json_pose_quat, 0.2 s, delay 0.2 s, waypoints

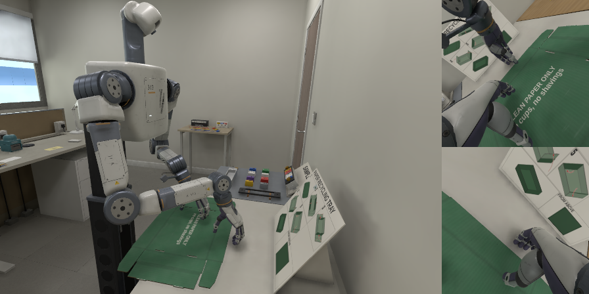R 426 -59 35, -35 -5 -93, 93 13 -36, 66, tips 15 7 124, 21 88 125, 4 88 125, -12 89 122, -28 91 108. L 260 36 47, -5 1 -100, -96 29 5, 96, tips 15 12 123, 21 -105 124, 4 -106 125, -13 -107 122, -28 -104 102. Base. Camera 558 -808 588, -20 94 -26, 98 21 3
{"right": {"position": [0.426, -0.059, 0.035], "rotation": [0.118, -0.646, -0.741, 0.138], "gripper": 0.066, "thumb": [0.015, 0.007, 0.124], "index": [0.021, 0.088, 0.125], "middle": [0.004, 0.088, 0.125], "ring": [-0.012, 0.089, 0.122], "little": [-0.028, 0.091, 0.108]}, "left": {"position": [0.260, 0.036, 0.047], "rotation": [0.015, 0.596, -0.802, -0.019], "gripper": 0.096, "thumb": [0.015, 0.012, 0.123], "index": [0.021, -0.105, 0.124], "middle": [0.004, -0.106, 0.125], "ring": [-0.013, -0.107, 0.122], "little": [-0.028, -0.104, 0.102]}, "base": [0.000, 0.000, 0.000]}

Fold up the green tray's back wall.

{"right": {"position": [0.437, -0.027, 0.037], "rotation": [0.145, -0.628, -0.745, 0.173], "gripper": 0.064, "thumb": [0.015, 0.008, 0.124], "index": [0.021, 0.086, 0.125], "middle": [0.004, 0.085, 0.125], "ring": [-0.012, 0.086, 0.122], "little": [-0.027, 0.088, 0.109]}, "left": {"position": [0.231, 0.020, 0.015], "rotation": [0.002, 0.571, -0.821, -0.001], "middle": [0.004, -0.105, 0.126]}, "base": [0.000, -0.001, 0.000]}
